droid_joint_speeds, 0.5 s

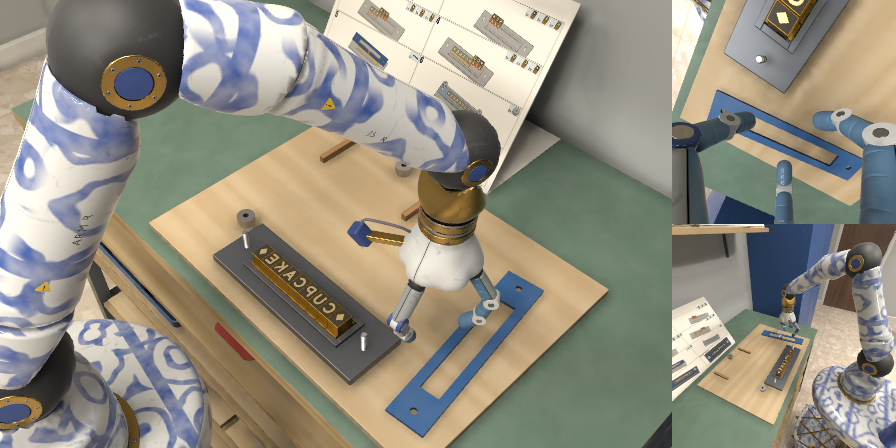R joints 15 24 1 105 0 53 -26, 479 -110 85, -4 2 -100, 98 20 -3, 64, tips 0 -40 142, 35 20 142, -35 20 143. Torso joints 522. Base. Camera 103 -476 778, 39 58 -72, 82 -58 -2

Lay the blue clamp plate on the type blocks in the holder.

[0.07, 0.26, -0.01, -0.14, -0.02, -0.11, -0.12, 0.55, 0.000, 0.000, 0.000, 0.000, 0.000, 0.000, 0.000, 0.000, 0.000, 0.000, 0.000, 0.000, 0.000]
